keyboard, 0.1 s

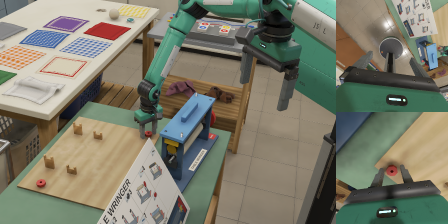R -40 977 1308, 0 100 0, -79 0 -61, 48. L 217 407 708, 0 100 0, -48 0 88, 110. Base. Camera 999, 2 55 83, 100 -4 0

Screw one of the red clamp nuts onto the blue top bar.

R> s1 x40
